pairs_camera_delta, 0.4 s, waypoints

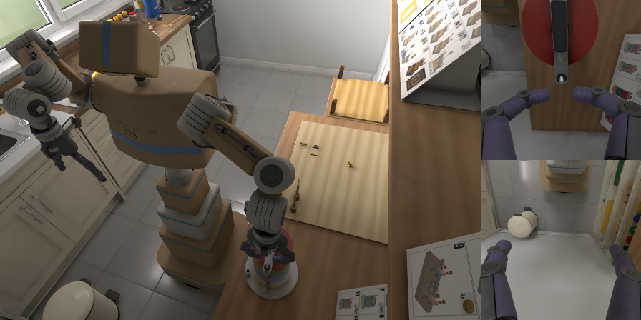R -456 35 774, 7 67 74, 94 20 -27, 126, tips 0 -74 146, 0 74 147. L 68 254 692, 7 67 74, 96 14 -23, 24, tips 0 21 130, 0 -20 131. Base. Camera 957, -7 -67 -74

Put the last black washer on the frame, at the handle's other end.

R: position x=+0 y=+1 z=+0 rotation rx=-0.1 ry=+0.0 rz=-0.1 | L: position x=-1 y=-10 z=-11 rotation rx=+0.1 ry=-0.4 rz=-0.4 grip=-1 thumb thumb_x=+0 thumb_y=+0 thumb_z=+0 index index_x=+0 index_y=+0 index_z=+0 | base forward=+0 left=+0 turn_left=+0.0
